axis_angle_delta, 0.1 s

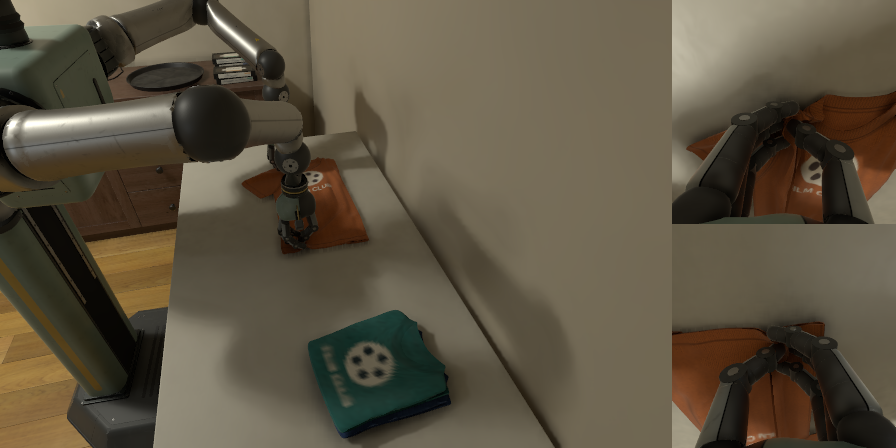R 515 -86 20, -2 0 -100, -100 -6 2, 0, tips 0 -7 144, 23 -8 141, 0 11 147, -23 -6 142. L 503 276 19, -2 0 -100, 100 5 -2, 0, tips 0 11 144, 23 7 143, 0 -6 147, -23 3 143. Base. Camera 484 -807 666, 13 76 -64, 98 -18 -1

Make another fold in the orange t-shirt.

right position: 0.2 0.0 0.8; rotation: -0.77 0.38 -0.51 0.1; thumb: 0.0 2.4 -1.6; index: 0.0 -0.1 -0.1; middle: 0.0 -2.0 -0.8; ring: 0.0 -0.4 -0.2
left position: 0.1 0.1 0.8; rotation: 0.33 0.86 0.38 0.2; thumb: 0.0 -2.4 -1.4; index: 0.0 0.6 -0.4; middle: 0.0 1.6 -0.8; ring: 0.0 0.7 -0.4
base: 0.0 0.0 0.0
